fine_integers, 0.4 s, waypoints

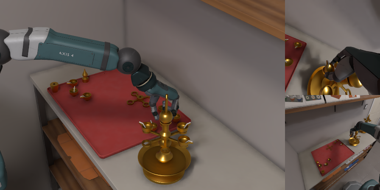R 605 -301 165, -1 -1 -100, 87 -48 0, 18, tips 16 24 124, 16 69 125, 6 45 63. Base. Camera -29 -1129 930, 46 70 -55, 83 -55 0
60474,-30082,16546,27024,15921,-247,1804,1571,2424,12427,1563,6923,12530,600,4532,6292,0,0,0

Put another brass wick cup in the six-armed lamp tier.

60896,-30455,15685,27023,15910,-261,257,1678,3303,12237,1660,6046,12341,602,4541,6294,11,0,-2
